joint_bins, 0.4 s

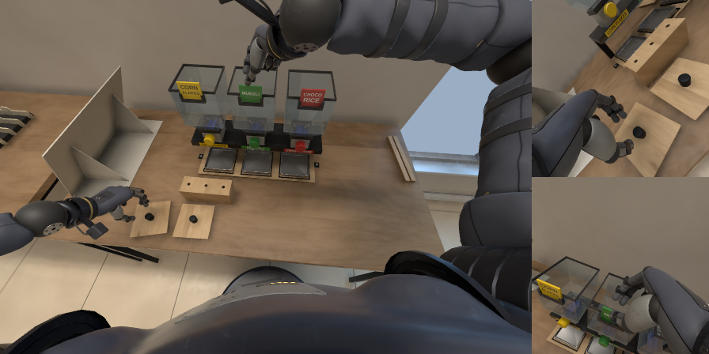R joints 103 38 -86 119 57 -77 106, 543 -43 1151, 22 39 -89, 96 -22 14, 14, tips 15 32 124, 24 61 125, 6 61 125, -10 40 66, -21 39 59. L joints 83 86 -120 117 57 -20 17, 412 347 829, 2 -1 -100, -87 50 -2, 36, tips 15 -21 124, 24 -72 125, 7 -73 125, -10 -40 66, -21 -39 60. Torso joints 708. Base. Camera 118 -11 1405, 52 -8 -85, -16 -99 0

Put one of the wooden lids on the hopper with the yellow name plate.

128 128 128 128 128 128 128 38 128 128 128 128 128 128 128 128 128 128 128 128 128 128 128 121 117 126 119 123 135 132 96 128 128 128 128 128 128 128 128 128 128 128 128 128 128 128 128 128 128 128
